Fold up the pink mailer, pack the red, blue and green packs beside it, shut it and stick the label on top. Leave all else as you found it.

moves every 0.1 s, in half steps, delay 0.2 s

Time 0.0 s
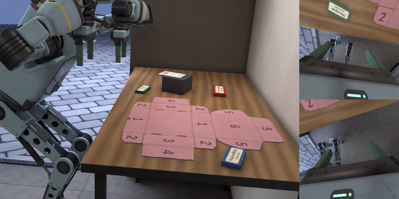C519 R447573552501600500488500401110e403554499 L472584623499600500487500401110e494541696

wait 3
R500502500e496494501 L500502500e500496500
Re492490499 Le499494502
Re490488499 Le499492502
Re490486499 Le499490502
Re490484499 Le499488502
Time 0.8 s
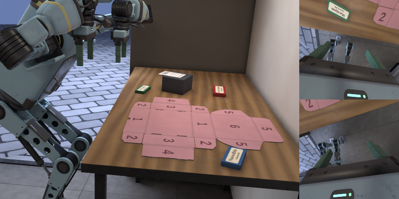C519 R447573552501600500488500401110e401552499 L472584623499600500487500401110e494540697

Re487482500 L500502500e499488502
Re485478499 Le499484504
Re485476499 Le499482504
R500502500e485474499 Le497482501
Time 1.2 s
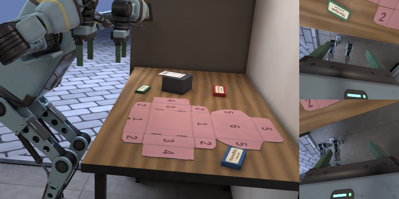C519 R447573552501600500488500401110e398548499 L472584624499600500487500401110e493537697

Re483472501 Le497482501
Re483468501 L500502500e497478503
Re485466501 Le497478503
Re485466499 Le495476503
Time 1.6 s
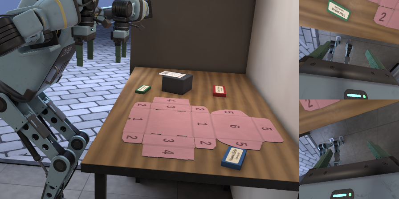C519 R447573552501600500488500401110e395542499 L472584623499600500487500401110e493533698

Re485464499 Le495476503
Re487462500 Le495476503
Re489462503 Le493474502
Re489462501 Le491474501
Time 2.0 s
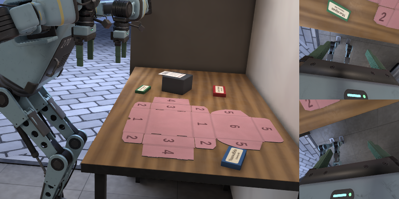C519 R447573552501600500488500401110e392534499 L472584623499600500487500401110e492528698

Re491460501 Le491472501
Re493458502 Le489472501
R501500498500502500500e495456503 Le487472500
Re495458503 Le485472499
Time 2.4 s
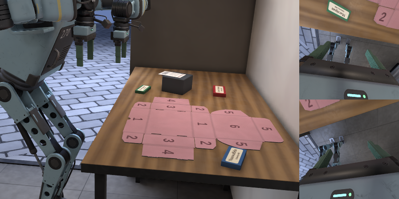C519 R447573552501600500488500401110e390526500 L472584623499600500487500401110e490522698

R500500500500500500500e497462501 Le485474499
Re499466502 Le485476499
R500498500e499470502 L499498502e485478499
Re499472502 Le485480499
